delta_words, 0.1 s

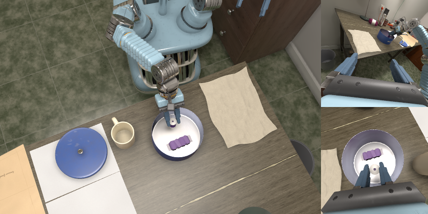R 77 1176 358, 16 83 -53, -96 0 -29, 28. L 389 1095 802, -31 37 -88, -94 -24 23, 94. Camera 1280, 2 94 33, 100 -3 0

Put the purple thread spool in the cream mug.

R left 18 up 48 away 2 tipnear 4 cw 1 tipright 1 close 8 L right 0 tipaway 0
